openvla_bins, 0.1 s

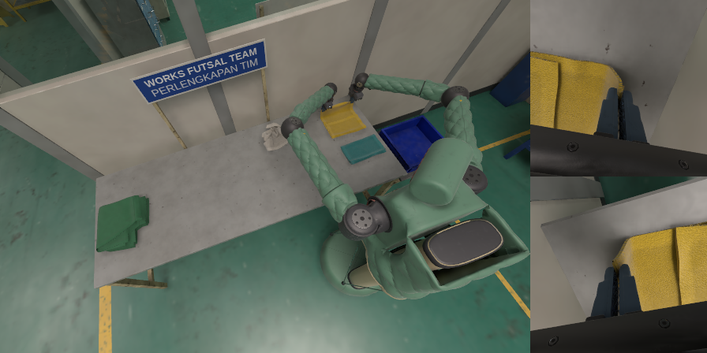R 627 -548 1667, 4 33 94, 31 90 -32, 4. L 417 -483 1654, 3 31 95, -31 -90 31, 4. Base. Camera 2160, -9 -46 -88

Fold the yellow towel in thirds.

130 133 119 135 126 128 0 131 133 119 134 126 129 0 128 128 128
